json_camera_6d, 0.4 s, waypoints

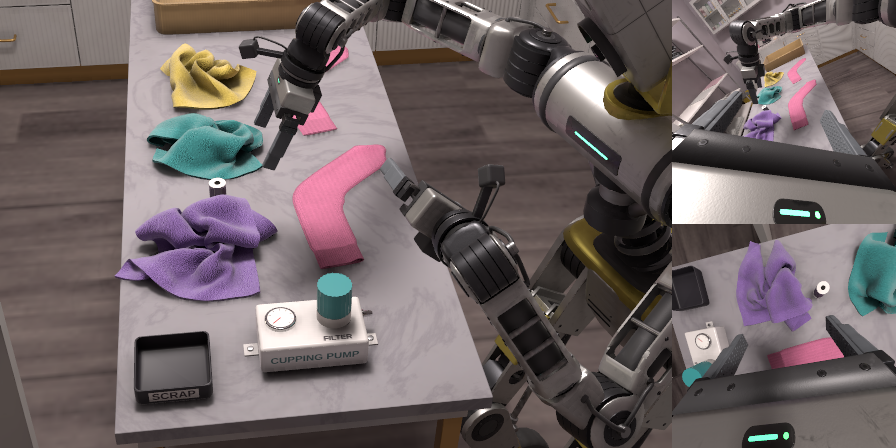R -110 -134 1553, -42 75 52, -17 -62 76, 110. L 114 -44 1280, -25 -45 86, 76 46 46, 110. Base. Camera 1902, 2 -78 -63
{"right": {"position": [-0.110, -0.134, 1.553], "rotation": [-0.891, -0.232, -0.390, -0.172, -0.624, 0.763], "gripper": 0.110}, "left": {"position": [0.114, -0.044, 1.280], "rotation": [0.598, -0.769, -0.226, 0.762, 0.457, 0.459], "gripper": 0.110}, "base": [0.000, 0.000, 0.000]}

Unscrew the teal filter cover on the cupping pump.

{"right": {"position": [-0.110, -0.134, 1.553], "rotation": [-0.891, -0.232, -0.390, -0.172, -0.623, 0.763], "gripper": 0.110}, "left": {"position": [0.086, -0.069, 1.370], "rotation": [0.818, -0.571, -0.070, 0.574, 0.805, 0.150], "gripper": 0.110}, "base": [0.000, 0.000, 0.000]}
